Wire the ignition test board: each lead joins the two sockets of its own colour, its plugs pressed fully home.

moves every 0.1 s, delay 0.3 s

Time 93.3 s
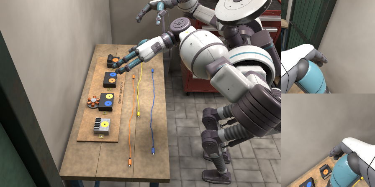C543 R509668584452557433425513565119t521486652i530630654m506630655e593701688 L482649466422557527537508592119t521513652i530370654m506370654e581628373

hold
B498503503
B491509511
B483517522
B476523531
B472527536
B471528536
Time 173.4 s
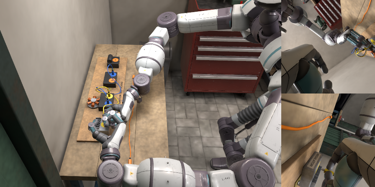C543 R455721446406524478523500403000t526543633i527567636m509556578e539677585 L459678410432490572427500431010t524464633i526420635m509446592e586686354

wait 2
R501501500t501507497i501494497
Ri501493496
R501502500
R500503500
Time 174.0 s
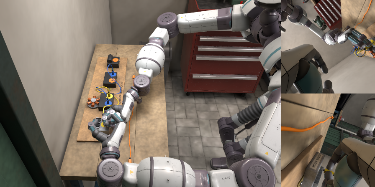C543 R455722445406524478523500403000t526543633i527567636m509556578e539677585 L459678410431491572427500431010t524464633i526420635m509446592e586686354

R500504500
R500503500
R500503500
R500503500
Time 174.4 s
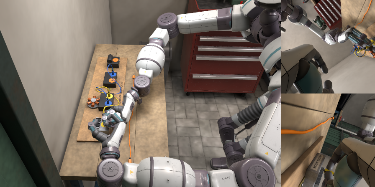C543 R456723445406524478523500403000t526543633i527567636m509556578e539678585 L459678410431491572427500431010t524464633i526420635m509446592e586686354

Rt501508496
R499502500t502509496i502491495 L499500500
Rt502511495i502490494
Rt502512494i502488493
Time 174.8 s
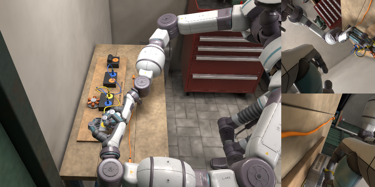C543 R456724445406524478523500403000t526543633i527567636m509556578e539679585 L459678410431491572427500431010t524464633i526420635m509446592e586686354

Rt502516492i503485491m500499501
Rt504522488i505479486
R500503501t504523487i505478485
R500505501t504524486i505477484
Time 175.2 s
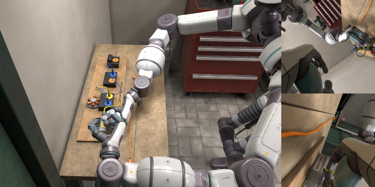C543 R455724445406524478523500403000t526543633i527567636m509556578e539679585 L459678410431491572427500431010t524464633i526420635m509446592e586686354

R499506501
R499508502
R499510502
R499511503
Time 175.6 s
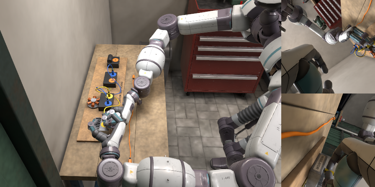C543 R455724446405524478523500403000t526544633i527567637m509555579e539680585 L459678410431491572427500431010t524464633i526420635m509446592e586686354

R499511503
hold
R499510503t503523487m500500499
R499508503
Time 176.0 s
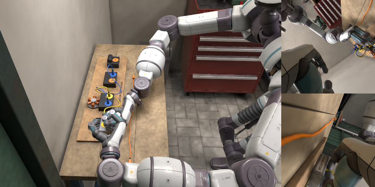C543 R455726446405524478523500403000t525544633i527567637m509555579e540682585 L459678410431491572427500431010t524464633i526420635m509446592e586686354

R499506502
R499503501
R499502501
R499501501
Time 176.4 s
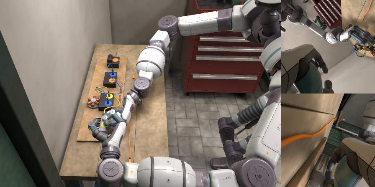C543 R455726446406524478523500403000t524545634i527568637m509555578e540682585 L459678410431491572427500431010t524464633i526420635m509446592e586686354

hold
hold
Rt501512494i502487492 L501499497
Rt499500500i500499500 L502499492501500500500
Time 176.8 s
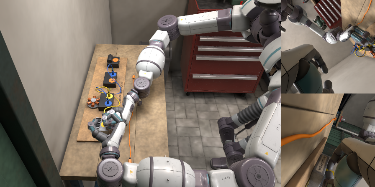C543 R455726446406525478523500403000t525545634i527568637m509555578e540681585 L459678410431491572427500431010t524464633i526420635m509446592e586686354

Rt500499500i500501500 L504498485502500501500
L506497479503499503500
Rt500499500i500501500 L508495474503499504500
Rt500498500i500501500 L509495470504499504500
R501500501t500494500i500505500m500500501 L509494468504499504500
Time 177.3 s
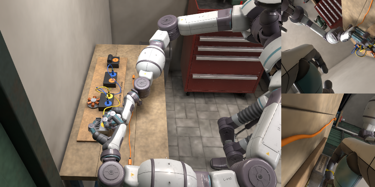C543 R456726446406524478523500403000t524544634i527569638m509555578e540681585 L460677407431489572428500431010t524464633i526420635m509446592e587685353

R504499502t500492500i499511498m500499507 L509494469504499504500
R510497503t500492500i499512497m500498509 L509495473504499503500
R516495503t500496500i499506499m500498509 L507495477503499503500
R524491505t500499500i500501500m500500507 L505496483502499502500
